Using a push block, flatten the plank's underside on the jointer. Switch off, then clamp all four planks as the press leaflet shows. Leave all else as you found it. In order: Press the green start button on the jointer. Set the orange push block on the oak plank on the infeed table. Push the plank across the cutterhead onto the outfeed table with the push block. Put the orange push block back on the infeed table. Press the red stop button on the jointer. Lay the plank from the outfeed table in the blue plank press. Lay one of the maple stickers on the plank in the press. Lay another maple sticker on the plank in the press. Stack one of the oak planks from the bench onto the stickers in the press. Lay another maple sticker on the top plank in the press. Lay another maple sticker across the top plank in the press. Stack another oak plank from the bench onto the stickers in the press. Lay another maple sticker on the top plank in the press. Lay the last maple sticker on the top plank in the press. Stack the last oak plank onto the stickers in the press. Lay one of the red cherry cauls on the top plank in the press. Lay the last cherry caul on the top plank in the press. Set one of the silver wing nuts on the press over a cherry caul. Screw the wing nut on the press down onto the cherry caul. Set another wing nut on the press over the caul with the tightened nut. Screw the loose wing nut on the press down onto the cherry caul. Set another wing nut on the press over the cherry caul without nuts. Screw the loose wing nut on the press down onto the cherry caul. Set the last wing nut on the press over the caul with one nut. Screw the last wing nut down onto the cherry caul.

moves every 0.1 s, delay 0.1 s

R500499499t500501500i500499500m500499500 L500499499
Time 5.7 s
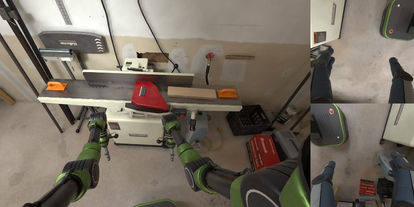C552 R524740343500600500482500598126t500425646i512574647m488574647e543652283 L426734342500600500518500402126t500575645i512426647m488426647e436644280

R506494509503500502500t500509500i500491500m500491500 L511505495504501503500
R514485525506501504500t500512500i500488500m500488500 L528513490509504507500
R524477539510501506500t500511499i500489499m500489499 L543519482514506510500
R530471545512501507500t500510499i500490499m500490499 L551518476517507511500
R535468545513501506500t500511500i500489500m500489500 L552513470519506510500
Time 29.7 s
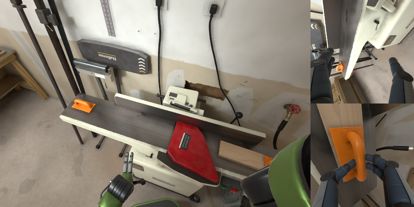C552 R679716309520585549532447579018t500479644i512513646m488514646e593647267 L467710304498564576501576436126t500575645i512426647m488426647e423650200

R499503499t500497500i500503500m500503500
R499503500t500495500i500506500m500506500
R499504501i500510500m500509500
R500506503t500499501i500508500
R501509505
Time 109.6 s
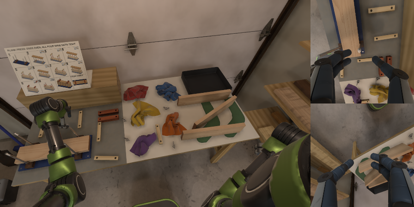C552 R625671310496598520403491524040t500471646i512528646m488528647e554658254 L383683360484599502503499600045t500531646i512470647m488469647e429651265

L568498478504501501500t500496499i500503499m500503499
L565498472t500498500i500503500
L562498465504500500500m500501500
L557499459
L550504453502499499500
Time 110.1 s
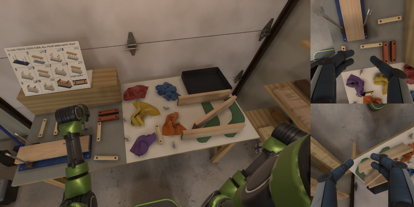C552 R625671310496598520403491524040t500471646i512528646m488528647e554658254 L412682349482598507504493600037t500527646i512473647m488473647e440657248

L541513450500499498500
L529530456498500496500
L518547466497501494500
L511560475496501491500
L506567480495500490500
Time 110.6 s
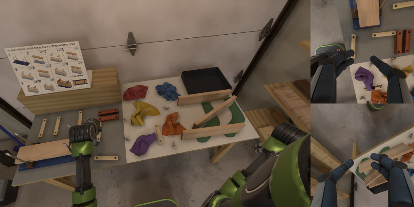C552 R625671311496598520403491524040t500471646i512528646m488528647e554658254 L423692335486599506504495600037t500527646i512474647m488473647e444658230

L503568481496499489500
L501565482496498489500
L501547486
hold
L500510495500499498500
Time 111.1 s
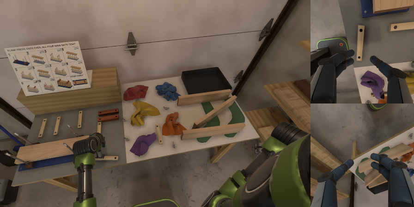C552 R625671311496598520403491524040t500471646i512528646m488528647e554658254 L425716328499600500502500600037t500527646i512474647m488473647e445658226

hold
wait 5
L499499499
hold
hold
L499520497
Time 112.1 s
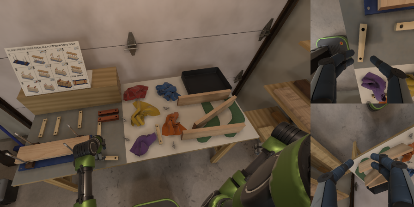C552 R625671311496598520403491524040t500471646i512528646m488528647e554658254 L425717328500600500502500600037t500527646i512474647m488473647e445658226

L499540496
L499552494
L499551495
L499543496
L499534497
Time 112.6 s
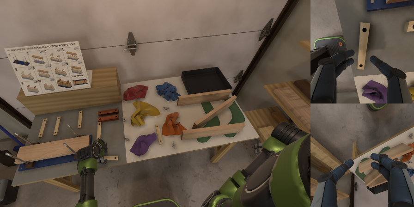C552 R625671311496598520403491524040t500471646i512528646m488528647e554658254 L424733327500600500502500600037t500527646i512474647m488473647e445658228

L500522498
L500511499
hold
hold
hold
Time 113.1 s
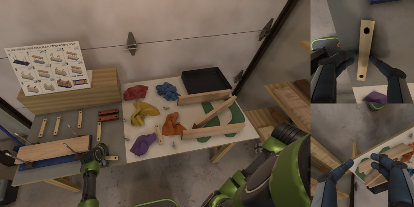C552 R625671311496598520403491524040t500471646i512528646m488528647e554658254 L424740326500600500502500600037t500527646i512473647m488473647e444658229

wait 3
L500501499
hold
Li500500499
hold
Lm500501500
hold
Lt500501500i500500501
Lt500495500i500504501m500505500
hold
Lt500495500i500505500m500505500
Lt500495500i500506500m500505500
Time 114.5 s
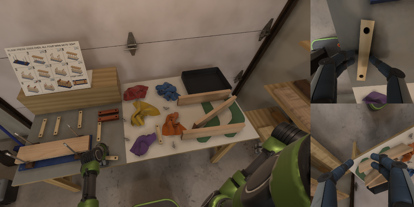C552 R625671311496598520403491524040t500471646i512528646m488528647e554658254 L424740326500600500502500600029t500523646i512476647m488477647e444658229

Lt500495500i500506500m500505500
Lt500495500i500505500m500505500
Lt500494500i500506500m500505500
Lt500498499i500501499m500501499
Lt500494497i500504498m500505498
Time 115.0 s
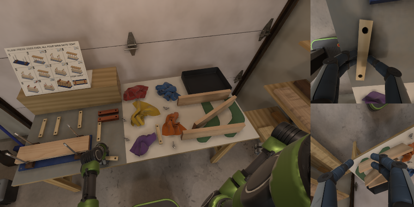C552 R625671311496598520403491524040t500471646i512528646m488528647e554658254 L424740327500600501502499600021t500519646i512481647m488481647e444658229

Lt500489495i500508497m500508497
Lt500486495i500510497m500511497
L500500499i500510497
Lm500510497
Lt500488496
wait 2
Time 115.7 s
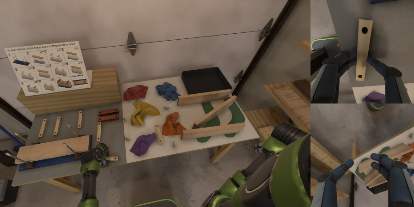C552 R625671311496598520403491524040t500471646i512528646m488528647e554658254 L424740326500600500502500600019t500518645i512482646m488482647e444658229

L503487495497501499500
L507474491494503498500
L515468490490508497500
L523471491487514497500
L530473498487519497500
L534473506489522497500
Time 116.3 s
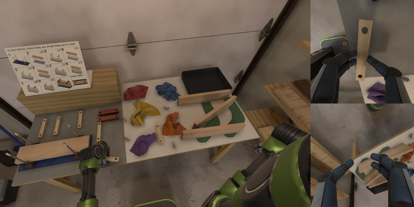C552 R625671311496598520403491524040t500471646i512528646m488528647e554658254 L429731323502599489511510599019t500518645i512482646m488482647e444658230

L537471514492524497500
L538470518495525497500
L539469521497525497500
L540468522499525497500
L541467524500525497500
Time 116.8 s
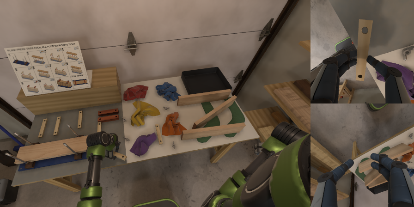C552 R625671310496598520403491524040t500471646i512528646m488528647e554658254 L446719330500598480546518587019t500518645i512482646m488482647e443658240

L541467524502526497500
L542466524503526496500
L543465523503525496500
L544464522504525496500
L544464521505525497500
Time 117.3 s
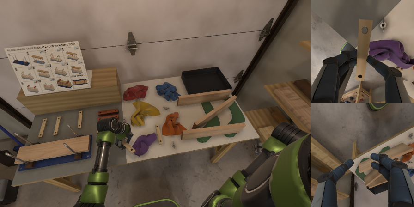C552 R625671310496598520403491524040t500471646i512528646m488528647e554658254 L461707339497598483571514569019t500518645i512482646m488482647e445656252

L545463519506525497500
L545463518506525496500
L546462517506524496500
L546462515507524496500
L547461513508524496500
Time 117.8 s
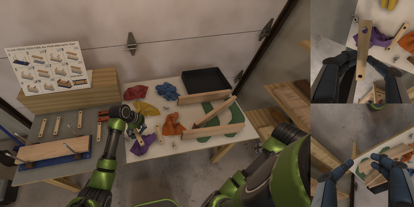C552 R625671310496598520403491524040t500471646i512528646m488528647e554658254 L479693347497600492591507541019t500518645i512482646m488482647e449653262

L545462511508523496500
L533472508505517496500
L518483504
L507493500501504499500
L501497499
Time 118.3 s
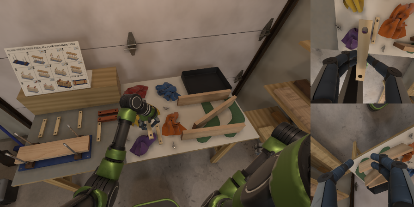C552 R625671310496598520403491524040t500471646i512528646m488528647e554658254 L493681351500600500598500518019t500518645i512482646m488482647e453650268

hold
hold
hold
hold
B500502500
B501508500
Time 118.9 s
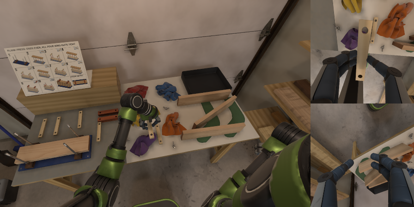C552 R625672310496598520403491524040t500471646i512528646m488528647e554658254 L493681351500600500598500518019t500518645i512482646m488482647e453650268

B503516500
L496499499500500499500 B504525500
B505534501
B506542501
B507548501
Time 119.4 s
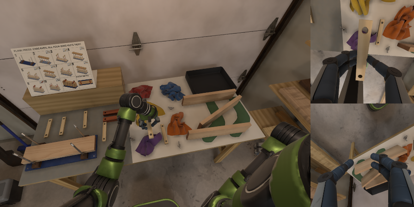C552 R624671310496598520403491524040t500471646i512528646m488528647e555658254 L492681351500600500598500518019t500518645i512482646m488482647e455650268

B507554500
Lt500489496m500511496 B508559500
B509563501
B510567501
B510569501
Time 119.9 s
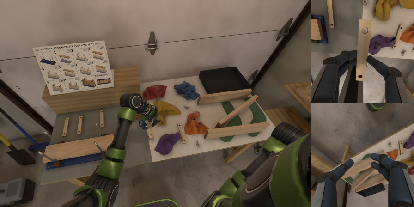C552 R624672310496598520403491524040t500471646i512528646m488528647e553658254 L492681351500600500598500518019t500518645i512482646m488482646e452650268

B510570501
B510570501
B510569501
B510566501
B509563501
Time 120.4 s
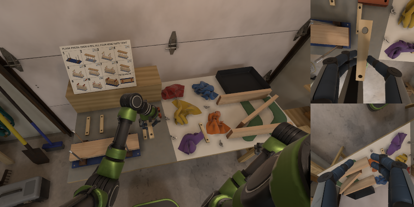C552 R625671310496598520403491524040t500471646i512528646m488528647e558658254 L493681351500600500598500518019t500518645i512482646m488482646e457650268

B508559500
B507553500
B507547501
B506540501
L502500499 B505533500
